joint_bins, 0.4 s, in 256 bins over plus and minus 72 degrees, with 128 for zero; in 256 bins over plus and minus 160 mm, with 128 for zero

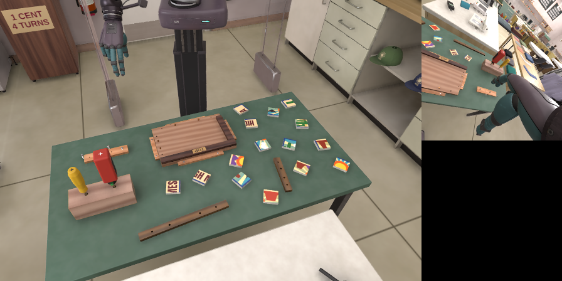R joints 21 24 -23 123 -95 -32 65, 421 -205 1134, 0 0 -100, 100 0 0, 96, tips 15 -12 123, 24 105 124, 6 106 125, -10 40 66, -21 39 60. Torso joints 890. Base. Camera 1314 84 1675, -69 1 -73, 2 100 0

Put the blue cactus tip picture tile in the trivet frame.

128 128 128 128 128 128 128 255 128 128 128 128 128 128 128 128 128 128 128 128 128 128 128 128 189 180 128
